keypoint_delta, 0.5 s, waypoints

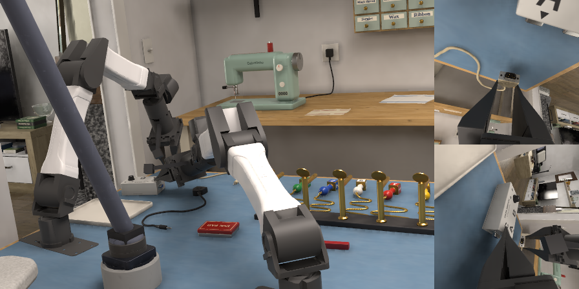R -195 396 1433, -61 39 69, -26 -92 30, 0. L -174 391 1573, 13 87 47, -97 3 22, 30. Camera 437, -2 22 98, 99 10 0

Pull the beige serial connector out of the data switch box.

R501501500498498500498498500 L494508481500512470480514475
